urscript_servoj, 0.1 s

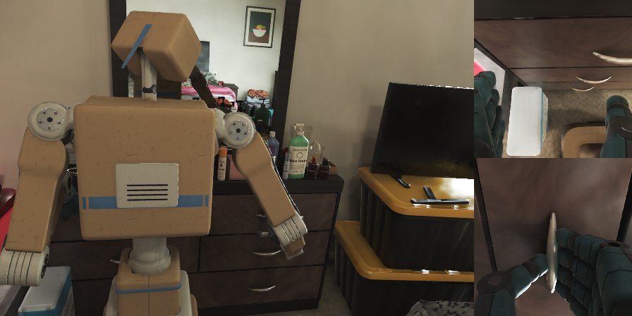R joints -10 31 56 5 45 27, 453 -549 79, 100 -1 -2, 2 0 100, 6, tips 0 -18 179, 43 14 183, 14 14 183, -14 14 183, -43 14 183. L joints -27 10 139 11 -74 91, 349 297 160, 57 1 -82, 0 -100 -1, 156, tips 0 97 180, 43 -93 183, 14 -93 183, -14 -93 183, -43 -93 183. Torso joints 420. Camera -917 -37 868, 92 -21 -33, -20 -98 8
servoj([-0.1796, 0.5456, 0.9806, 0.0932, 0.7854, 0.4692]) # right
rq_move(245) # right
set_thumb([0.000, -0.018, 0.179]) # right
set_index([0.043, 0.014, 0.183]) # right
set_middle([0.014, 0.014, 0.183]) # right
set_ring([-0.014, 0.014, 0.183]) # right
set_little([-0.043, 0.014, 0.183]) # right
servoj([-0.4677, 0.1783, 2.4180, 0.1861, -1.2955, 1.5901]) # left
rq_move(0) # left
set_thumb([0.000, 0.097, 0.180]) # left
set_index([0.043, -0.093, 0.183]) # left
set_middle([0.014, -0.093, 0.183]) # left
set_ring([-0.014, -0.093, 0.183]) # left
set_little([-0.043, -0.093, 0.183]) # left
set_torso([0.420])

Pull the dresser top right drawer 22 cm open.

servoj([-0.1960, 0.5468, 0.9948, 0.0987, 0.7862, 0.4684]) # right
rq_move(255) # right
set_thumb([0.000, -0.003, 0.172]) # right
set_index([0.043, 0.006, 0.180]) # right
set_middle([0.014, 0.005, 0.180]) # right
set_ring([-0.014, 0.005, 0.180]) # right
set_little([-0.043, 0.005, 0.180]) # right
servoj([-0.4687, 0.1787, 2.4187, 0.1866, -1.2949, 1.5902]) # left
